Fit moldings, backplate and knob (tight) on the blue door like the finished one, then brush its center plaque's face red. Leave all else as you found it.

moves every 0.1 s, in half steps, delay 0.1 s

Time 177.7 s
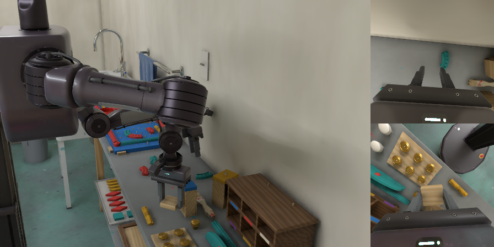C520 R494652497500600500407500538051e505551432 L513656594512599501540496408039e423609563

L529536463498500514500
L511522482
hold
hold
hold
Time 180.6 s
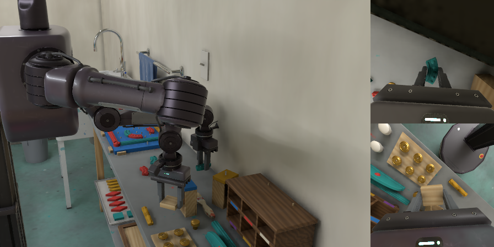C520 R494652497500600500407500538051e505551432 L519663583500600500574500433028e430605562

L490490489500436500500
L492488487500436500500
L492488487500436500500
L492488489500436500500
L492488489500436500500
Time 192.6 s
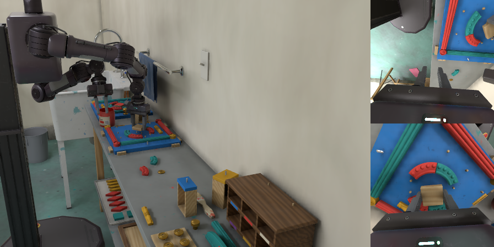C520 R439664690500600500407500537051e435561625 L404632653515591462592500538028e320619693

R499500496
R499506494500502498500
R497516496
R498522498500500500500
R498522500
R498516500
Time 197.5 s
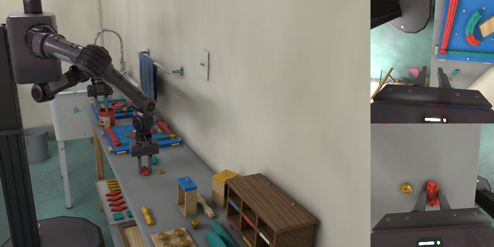C520 R460675594501600500406501466028e427553551 L404632653515591462592500538028e320619693

R498494500
R496466503500502500500
R497432507500508500500
R495412519500528500500
R493408533500550500500
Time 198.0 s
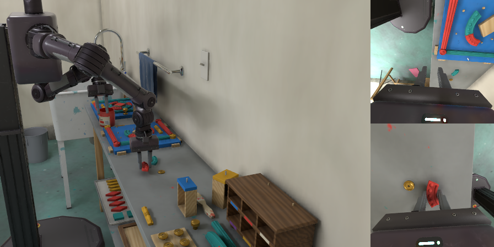C520 R460665594500600500404501472028e424549547 L404632653515591462592500538028e320619693

R494412539498562500500
R494418541498566502500e507478507
R494426539500566502500e510478511 Le504498497
R493434537500564500500
R493446531500564500500
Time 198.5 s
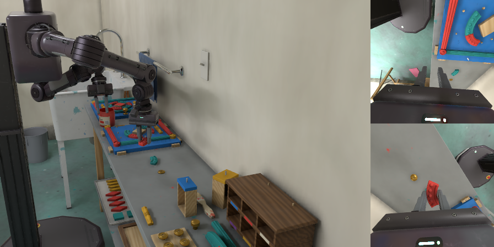C520 R459644604500600500403500524028e424544547 L404632653515591462592500538028e319619693

R494456529500566500500
R491470524500566500500
R493480521500566500500
R494490517500566500500
R494496515500564500500
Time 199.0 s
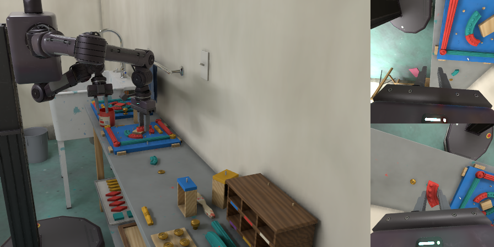C520 R457634611500600500435500576028e426543549 L404632653515591462592500538028e320619693

R494498513500564500500e507498509
R494498515500566500500
R493502519500566498500
R491504522500564498500
R488506528500564500500
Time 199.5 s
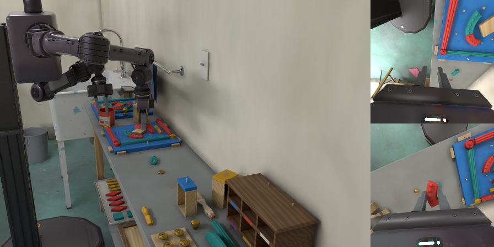C520 R456634615500600500492500600028e428543552 L404632653515591462592500538028e319618693

R487512534500566500500
R484518541500566500500e523508535
R483520547500566500500
R482524553500566500500
R478528556500566500500
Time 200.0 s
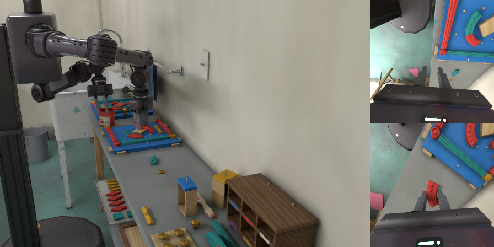C520 R453638625500600500551500586028e433546559 L404632653515591462592500538028e320619693

R476528558500564500500
R478526558502564498500
R478528558502566498500
R478528558500566500500e514526555
R478528558500566500500e513524559
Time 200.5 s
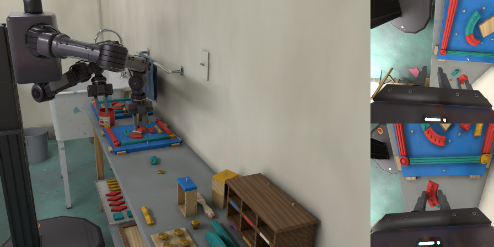C520 R447647642500600500594500534028e439555576 L404632653515591462592500538028e319619693

R478528558500566500500e511522557
R478528558500564500500e509514561
R480528558500564500500e505518562 L498498500
R480528558502566500500e501524559
R480526554502564498500e496532553
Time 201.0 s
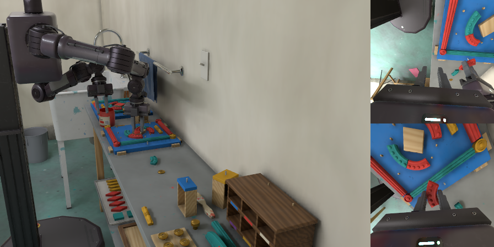C520 R442656658500600500596500473028e441560592 L404632653515591462592500538028e320619694

R482520545500552498500e494528543
R485514535500538500500
R492508517500520500500
R497502505
hold
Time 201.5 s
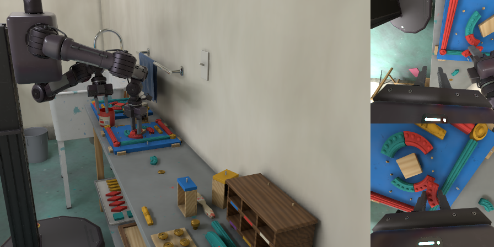C520 R439660667500600500580499441028e440565599 L404632653515591462592500538028e320619694

hold
hold
L501506536511510492500
L505516576524520484500
L510522608531526479500
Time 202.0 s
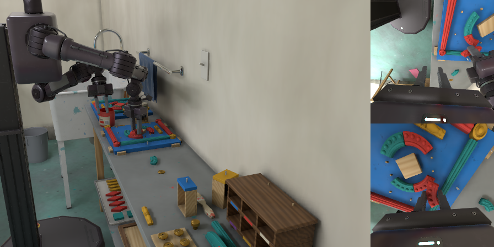C520 R439660667500600500580500441028e440565599 L404633656516592465594497535028e319619695

L512524624537530474500
L513522629536530468500
L515522627533528467500
L514520621532530469500
L509518616529532476500
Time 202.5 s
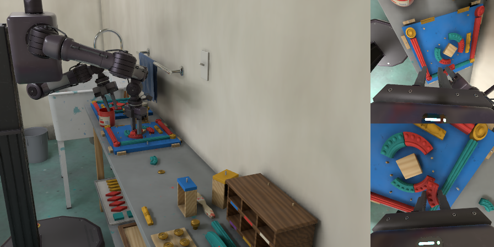C520 R439660668500600500580500441028e440565599 L409639689534593488594466504028e307618703

L497516604527536490500
L487514589527542506500
L481510574529544516500
L477506564531546520500
L477502560533546519500
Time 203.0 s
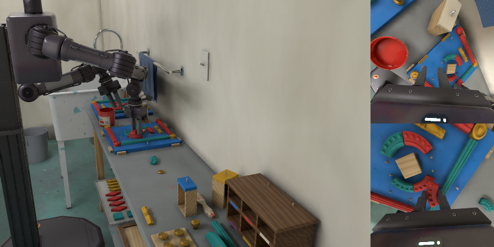C520 R439660667500600500580500441028e440565599 L408643715536593498585466460028e307617687

R494498503 L478500558535546515500
R489500520 L478502558536548513500
R478504544 L481500560538550511500
R468506569 L485500559539552504500
R461508589 L485500559538552500500
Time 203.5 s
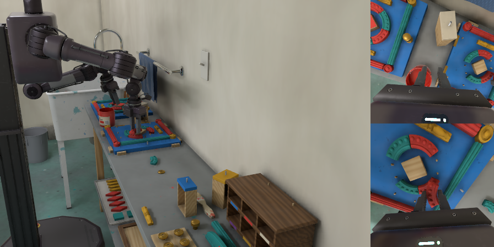C520 R436661674500600500580500441028e438567608 L402644734526595519555502416028e301616707

R457510593 L485498559538554496500
R459510589e465508590 L488496556536554495500
R466506572e468500571 L490498542531544493500
R477502550 L494498529523534493500
R488502526502502500500 L496496515513520494500
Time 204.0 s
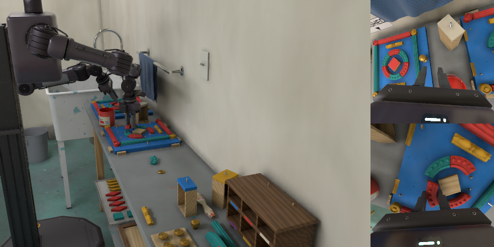C520 R426664698500600499581499441028e430569630 L399644748542584533513530406028e290612703

hold
R500498498 L500498498
hold
hold
hold
